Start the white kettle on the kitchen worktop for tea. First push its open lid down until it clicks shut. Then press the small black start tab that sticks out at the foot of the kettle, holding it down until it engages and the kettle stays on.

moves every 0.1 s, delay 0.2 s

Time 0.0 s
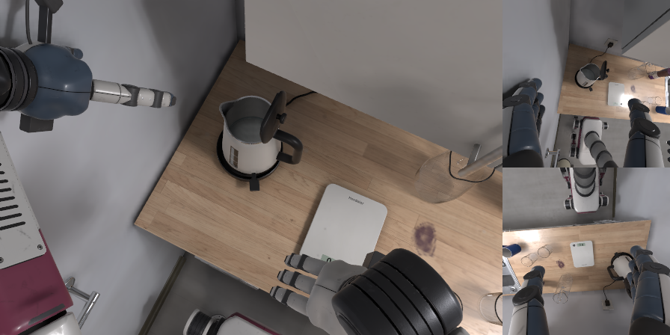C574 R527642245500600500411500545126t500425645i523574647m500574647r477574647e568598179 L455622314535584541590481462126t500576645i523426647m500426647r477426647e464594219

hold
Rt500507503i500496502m500496502r500496502
Rt500532510i500481507m500481507r500481507
Rt500566508i500458510m500458510r500458510
Rt500593493i500446508m500446508r500446508
Rt500593476i500450502m500450502r500450502
Ri500468499m500468499r500468499
Rt500532483i500490499m500490499r500490499
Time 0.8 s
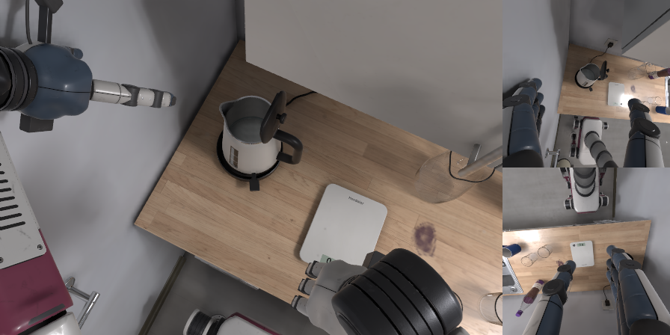C574 R527642245500600500411500545005t500503651i523525657m500525657r477525657e568598179 L455621314535584541590481461126t500576645i523426647m500426647r477426647e464594219

Rt500513492i500497499m500491499r500497499
Rt500506495i500495492m500477490r500495492
Rt500492499i500493475m500476474r500493475
Rt500487499i500499458m500482457r500499458 L500500500
Rt500482500i500506462m500487459r500506462
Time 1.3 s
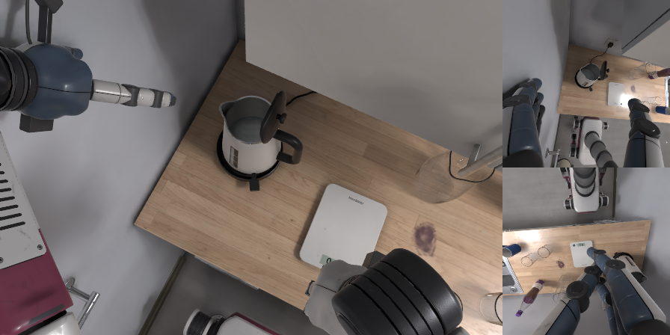C574 R527642245500600500411500545000t500517644i523505648m500525653r477505648e568598179 L455621314535584541590481461126t500576645i523426647m500426647r477426647e464594219

Rm500487468
Rt500490500m500494481
Rt500494500i500503497m500500493r500503497
Rt500500498
R500502503501502501500t500499500m500499498
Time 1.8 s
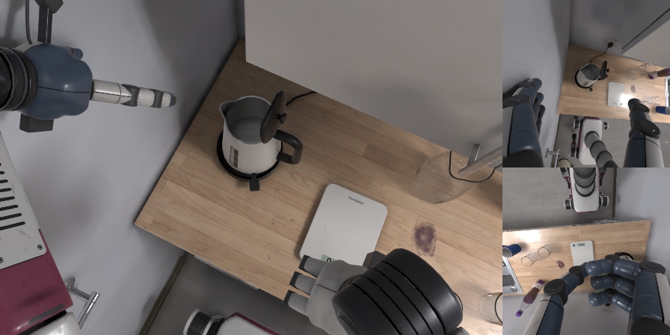C574 R527642245500600500411500545000t500500644i523510610m500513611r477510610e568598179 L455621314535584541590481461126t500576645i523426647m500426647r477426647e463594219

R499504506503504503500t500500501
R499509512505508505500t500500501m500499499
R499513519507513508500t500500501
R498518526509518511500t500500501
R497522531510522514500m500499499
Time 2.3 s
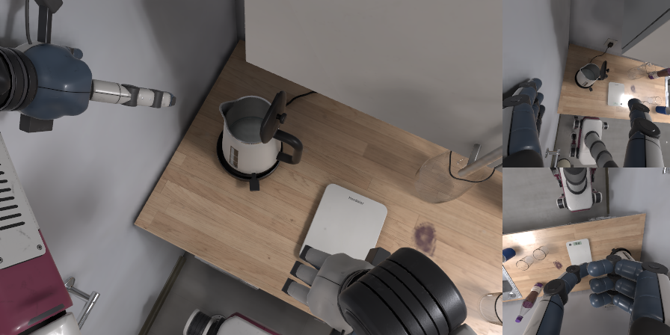C574 R526646251493600507417491555000t500500644i523511609m500512609r477511609e570599179 L455621314535584541590481461126t500576645i523426647m500426647r477426647e463594219

R497525535510524517500t500501501
R497527537510524519500
R497528538509525520500
R497528538507525521500
R496528539505524522500e512516515
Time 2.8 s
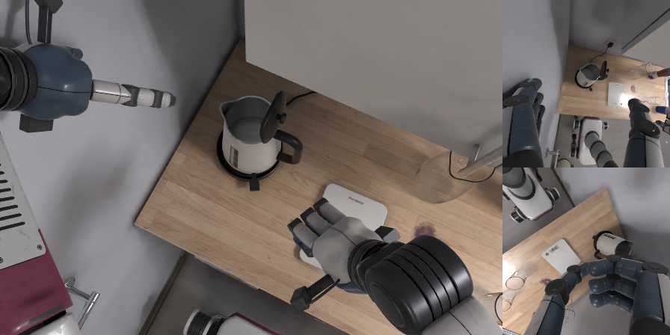C574 R524659270473591531454459579000t500500645i523511609m500511608r477511609e576603181 L455621314535584541590481461126t500576645i523426647m500426647r477426647e463594219

R496529540504523523500
R496530541502523524500
R496530542501522525500
R495530543499521525500
R495531543497521526500
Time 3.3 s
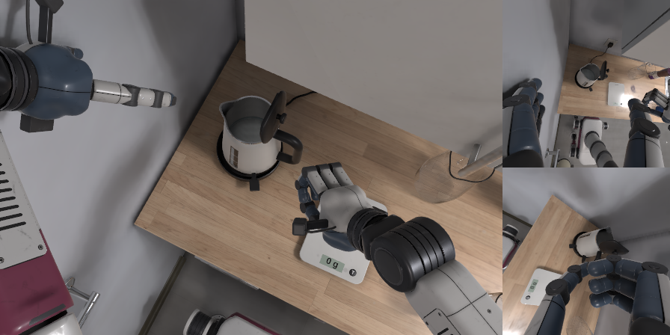C574 R522674291455574551510448585000t500500645i523511609m500511608r477511609e581613191 L455621314535584541590481461126t500576645i523426647m500426647r477426647e463594219

R495532544495520526500
R495532544494519525500
R495529541493517523500
R495525536493514519500
R496519528494510514500
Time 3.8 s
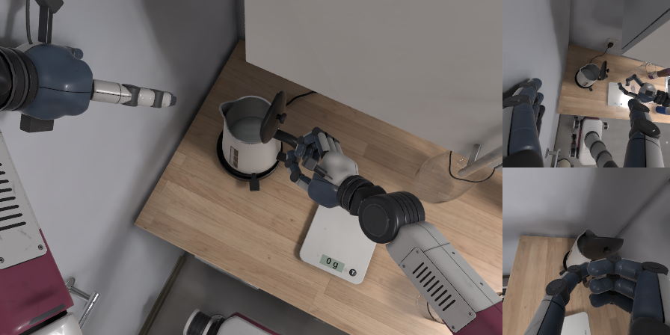C574 R520688312446558561555469578000t500500645i523511609m500511608r477511609e582628205 L456621314535584541590481461126t500576645i523426647m500426647r477426647e463594219

R497513519495507510500
R498507511497505506500
hold
hold
hold
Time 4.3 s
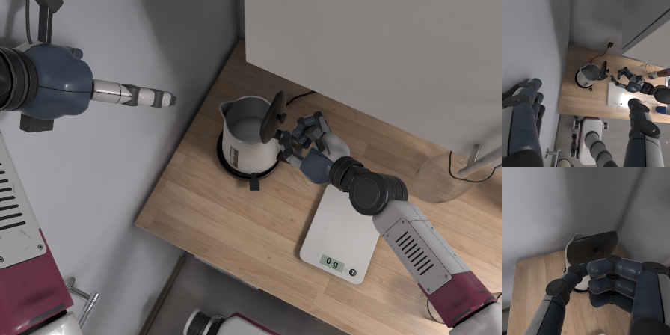C574 R518696323444553564570488571000t500500645i523511609m500511608r477511609e578642215 L455621314535584541590481461126t500576645i523426647m500426647r477426647e463594219

R500500500
R496501502
R491502505
R485503508
R480504511
R475505513
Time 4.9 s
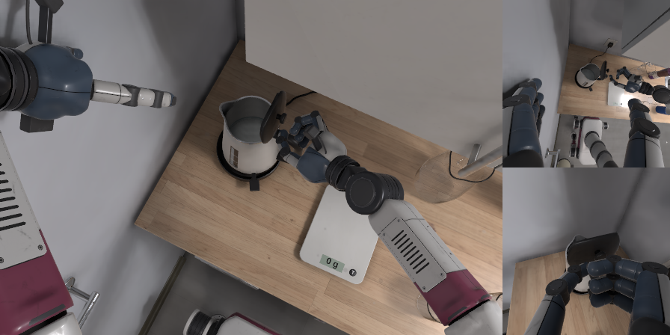C574 R516696325444553564570488571000t500500645i523511609m500511608r477511609e575643217 L455621314535584541590481461126t500576645i523426647m500426647r477426647e463594219

R471507514
R470511514
R472515514
R476520512
R479522510
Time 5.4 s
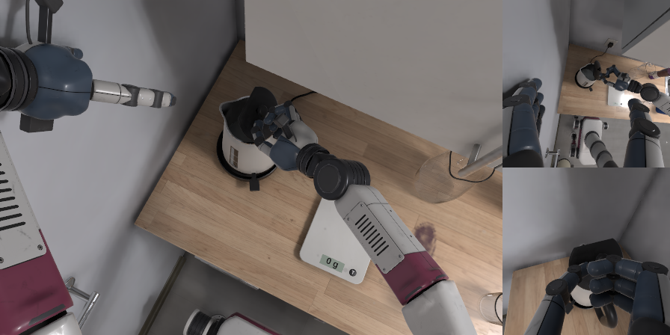C574 R503699331444553564570488571000t500500645i523511609m500511608r477511609e564647223 L455621314535584541590481461126t500576645i523426647m500426647r477426647e463594219

R484521507
R489518505
R494515503
R498512501
R500511500
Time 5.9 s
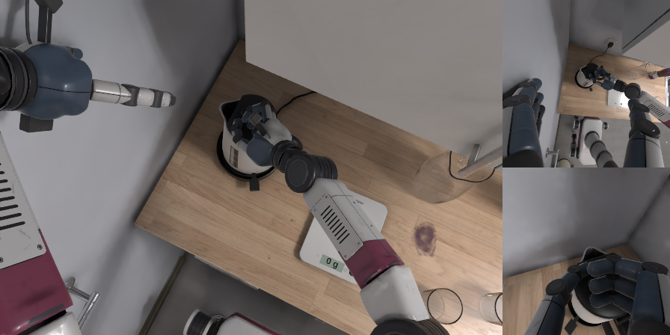C574 R493711336444553564570488571000t500500645i523511609m500511608r477511609e554658228 L455621314535584541590481461126t500576645i523426647m500426647r477426647e463594219

R500511500t500499500
R500514500
R501514500
R501514501
hold
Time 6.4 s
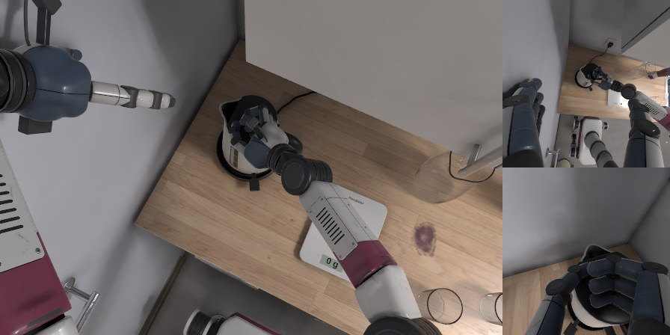C574 R492713336444552565570487570000t500501644i523511609m500511608r477511609e554660229 L455621313535584541590481461126t500576645i523426647m500426647r477426647e463594219

Rt500497502
hold
R502513500r500499500
R502508498t500496503
R503501495
R505492486498501500500
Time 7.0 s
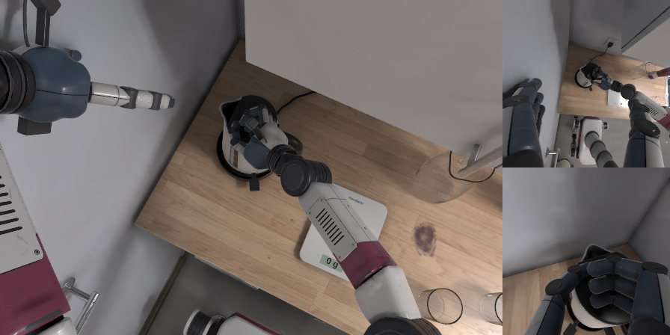C574 R493714336444552565570487570000t500502644i523511609m500511608r477511608e554660228 L455621314535584541590481461126t500576645i523426647m500426647r477426647e463594219

R508484476499502499500t500496503
R513487465500503498500t500499500
R516502458500505498500t500501499r500501500
R516523461500506497500
R513539470500507496500
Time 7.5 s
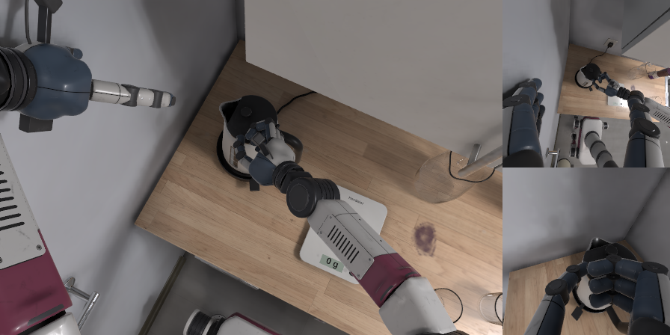C574 R498710322449553568573486567000t500499646i523511609m500511608r477511608e563643222 L455621314535584541590481461126t500576645i523426647m500426647r477426647e463594219

R508549480500507496500t500501499
R505552488500507497500e486516510
R503554494500507497500e482524513
R501553498500506497500e483530513
R500547501501504497500e486532511
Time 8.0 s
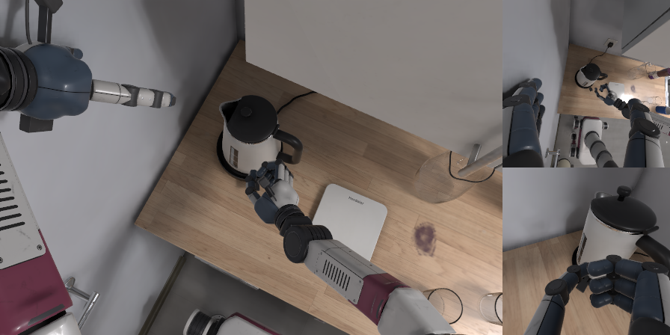C574 R502735312461555574580481557000t500500645i523511609m500511608r477511608e561647224 L455621314535584541590481461126t500576645i523426647m500426647r477426647e463594219

R500539502501503498500
R500529502
R500519502
R500509501
hold
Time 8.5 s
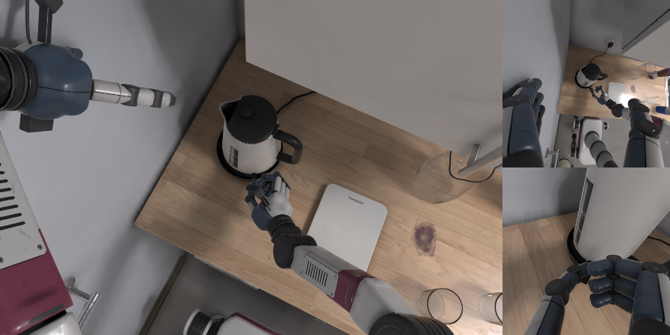C574 R502753313466555576582478553000t500500645i523511609m500511608r477511608e556662228 L455621314535584541590481461126t500576645i523426647m500426647r477426647e463594219

hold
R499505499499500500500
R499510499
R499512499
R500512499
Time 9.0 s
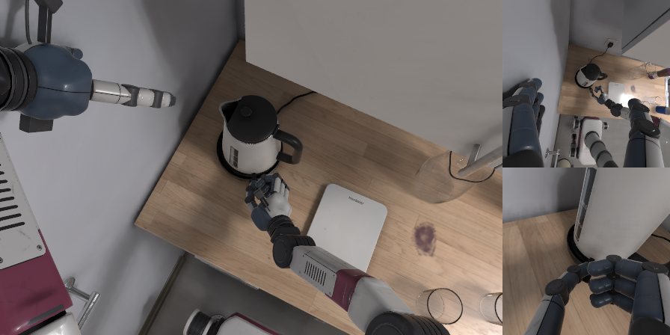C574 R502756313466556575582479553000t500500645i523511609m500511608r477511608e556663228 L455621314535584541590481461126t500576645i523426647m500426647r477426647e463594219

R500511499
R501511500
Rt500499501
R501503501
hold
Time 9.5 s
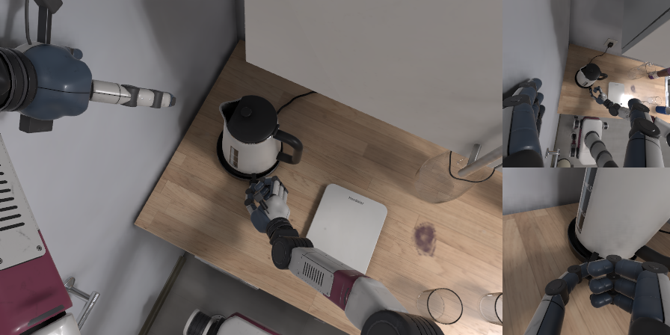C574 R502761312466556576582479553000t500501644i523511609m500511608r477511608e556668229 L455621314535584541590481461126t500576645i523426647m500426647r477426647e463594219

hold
R501497500t500498502
R502491499t500497502
R503480495t500498501
R505473488t500499500
R510470479t500501500
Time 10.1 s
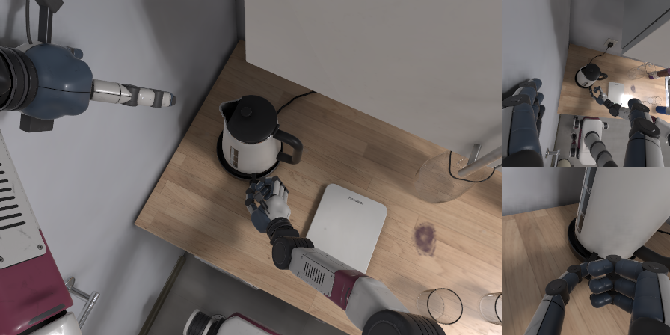C574 R502758312466556575582479553000t500500645i523511609m500511608r477511608e557664228 L456622314535584541590481461126t500576645i523426647m500426647r477426647e463594219

R513471472
R514476471
R512482474
R509488480
R506493486
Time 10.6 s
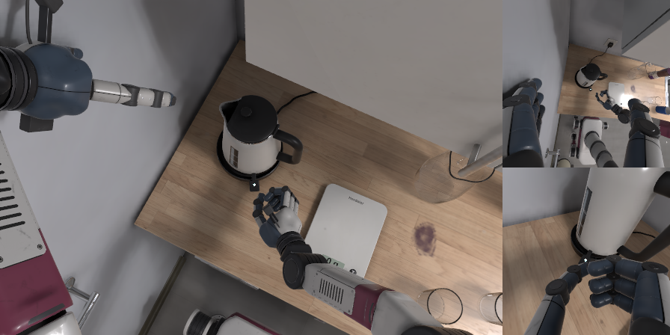C574 R508744299466556576582479553000t500500646i523511609m500511608r477511608e565647223 L455621314535584541590481461126t500576645i523426647m500426647r477426647e463594219

R503497493
hold
hold
hold
Rt500496501i500501504m500501504r500501504
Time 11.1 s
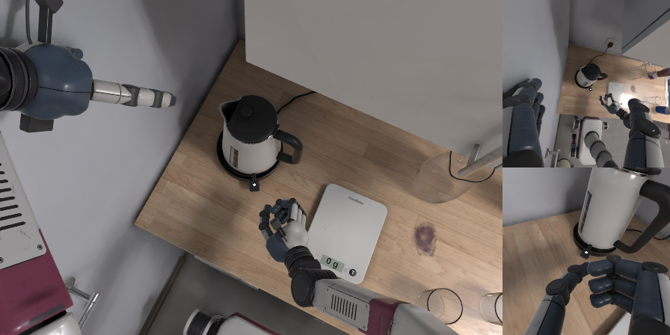C574 R510741294466556575582479553000t500500646i523511609m500511608r477511608e567644221 L455621314535584541590481461126t500576645i523426647m500426647r477426647e463594219

Rt500478506i500510521m500509521r500509521
Rt500451507i500534537m500533537r500533537
Rt500435501i500550534m500550534r500550534
Rt500445497i500553518m500553518r500553518
Rt500460491
Ri500516498
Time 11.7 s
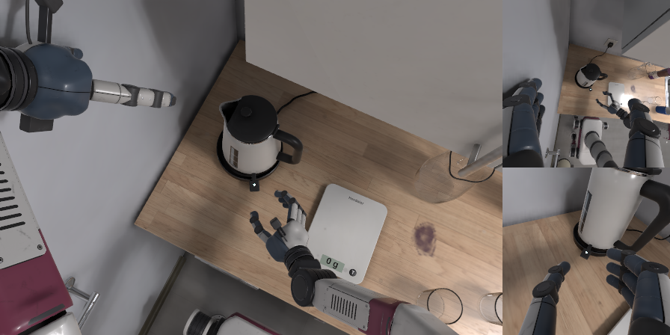C574 R510741294466556575582479553093t500446652i523557649m500557648r477557648e567645221 L455621314535584541590481461126t500576645i523426647m500426647r477426647e463594219

Ri500505498m500506498
Ri500502499m500502499r500502499
Rt500498499
hold
hold
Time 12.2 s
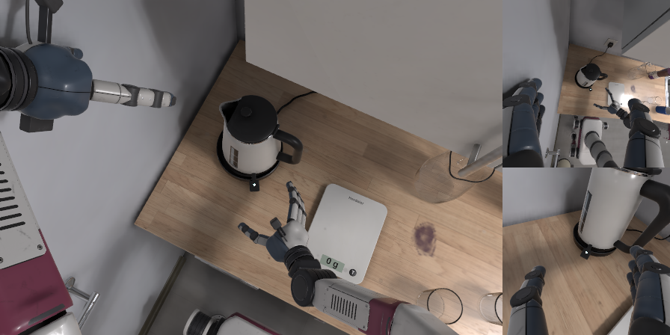C574 R510741294466556575582479553126t500426645i523574646m500574646r477573647e567645221 L455621314535584541590481461126t500576645i523426647m500426647r477426647e463594219

hold
hold
hold
hold
hold
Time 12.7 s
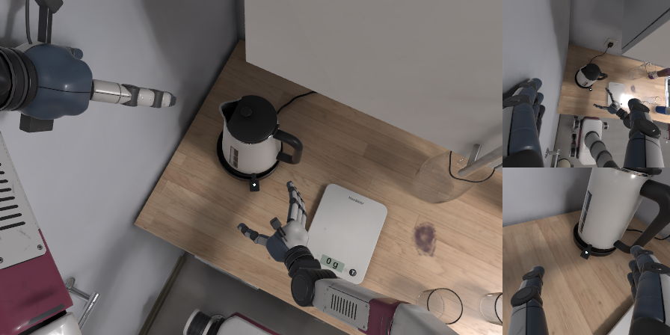C574 R510741294466556575582479553126t500424645i523574646m500574646r477574646e567645221 L455621314535584541590481461126t500576645i523426647m500426647r477426647e463594219

hold
hold
hold
hold
hold
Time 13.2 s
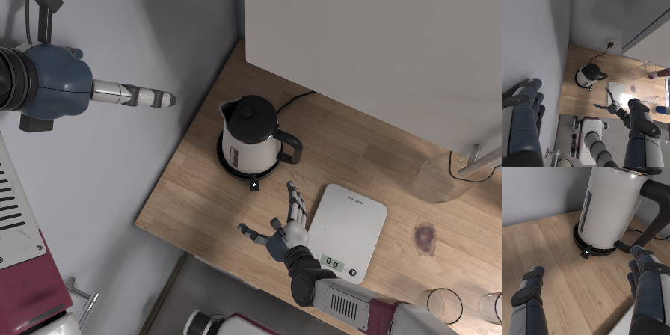C574 R510741294466556575582479553126t500424645i523574646m500574646r477574646e567645221 L455621314535584541590481461126t500576645i523426647m500426647r477426647e463594219

done
